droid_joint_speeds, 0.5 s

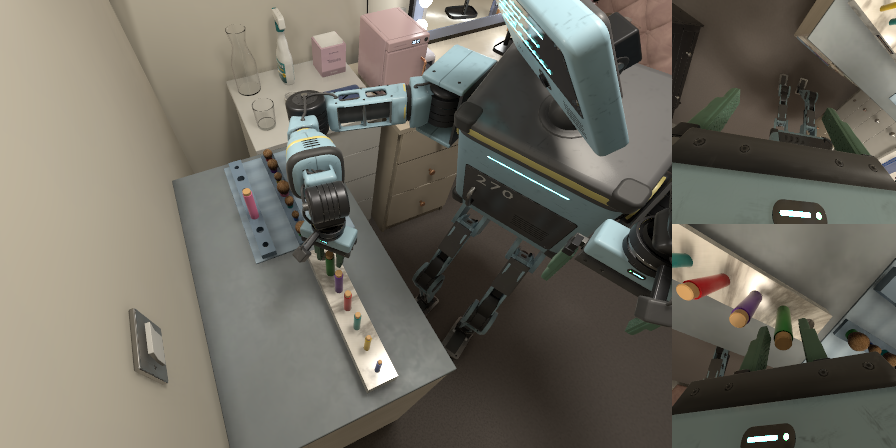R joints 106 48 -77 108 87 -98 40, 480 -236 108, 0 0 -100, 33 -94 0, 38. L joints 147 43 -83 114 126 -106 77, 362 180 343, 0 0 -100, 0 -100 0, 110. Torso joints 429. Base. Camera 758 58 818, -41 -40 -82, -69 73 -1

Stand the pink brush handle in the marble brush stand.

[0.20, 0.12, 0.08, -0.06, 0.18, -0.17, -0.14, 0.65, 0.01, -0.01, 0.00, -0.01, 0.00, 0.00, 0.00, 0.00, -0.002, 0.000, 0.000, 0.000]
